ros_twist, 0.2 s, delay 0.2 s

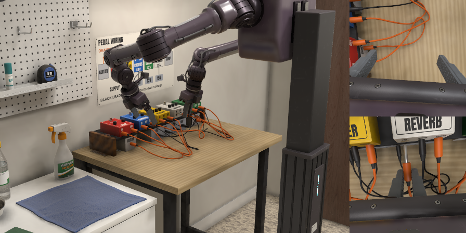R 518 -90 103, 27 0 -96, -1 -100 0, 13. L 445 268 182, -10 -46 -88, -98 21 0, 110. Base. Camera -833 1639 741, 61 -74 -28, -77 -64 1

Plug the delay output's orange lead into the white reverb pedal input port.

right_twist: {linear: {x: -0.004, y: -0.003, z: -0.001}, angular: {x: 0.00, y: 0.00, z: 0.00}}
right_gripper: {position: 0.000}
left_twist: {linear: {x: 0.000, y: 0.000, z: 0.000}, angular: {x: 0.00, y: 0.00, z: 0.00}}
left_gripper: {position: 0.110}
cmd_vel: {linear: {x: 0.000, y: 0.000}, angular: {z: 0.00}}
